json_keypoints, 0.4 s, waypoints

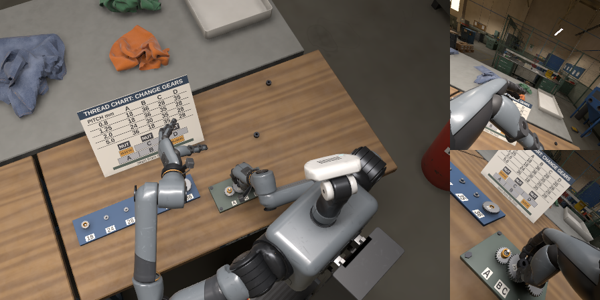R 395 -61 928, -1 2 -100, 99 -17 -1, 16, tips 16 29 123, 25 62 124, 6 61 124, -14 42 56. L 485 84 1363, 15 -88 -45, -99 -15 -4, 96, tips 17 13 122, 29 -106 123, 6 -107 125, -18 -107 121. Base. Camera -66 464 2581, 32 -31 -89, -69 -73 0
{"right": {"points": [396.2, -62.8, 1048.4, 377.5, -57.8, 928.6, 412.7, -63.9, 928.2], "thumb": [16.4, 29.2, 122.9], "index": [24.9, 61.9, 124.3], "middle": [5.6, 61.0, 124.0], "ring": [-13.5, 42.5, 56.1]}, "left": {"points": [466.9, 189.6, 1418.0, 427.7, 75.8, 1360.9, 542.4, 92.8, 1366.0], "thumb": [16.8, 12.6, 122.0], "index": [29.1, -105.9, 123.5], "middle": [5.6, -106.9, 124.6], "ring": [-18.0, -107.0, 121.0]}, "base": [0.0, 0.0, 0.000]}

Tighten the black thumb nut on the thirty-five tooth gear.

{"right": {"points": [394.9, -60.0, 1049.3, 389.5, -51.3, 929.3, 400.7, -68.8, 929.4], "thumb": [17.8, 40.7, 120.0], "index": [23.9, 55.6, 122.3], "middle": [5.6, 55.7, 122.1], "ring": [-13.4, 42.5, 56.0]}, "left": {"points": [467.4, 189.3, 1417.9, 428.3, 75.4, 1360.7, 542.9, 92.5, 1365.9]}, "base": [-0.1, -0.1, 0.000]}
